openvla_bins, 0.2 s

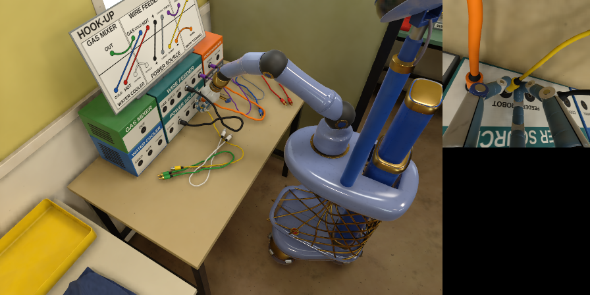R -99 -195 1532, -47 51 72, -53 49 -69, 9, tips 0 -18 149, 4 9 146, -5 8 146. Base. Camera 1911, -4 -64 -76

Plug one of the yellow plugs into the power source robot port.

124 127 130 128 128 129 77 128 128 129 128 127 127 128 128 128 128 128 128
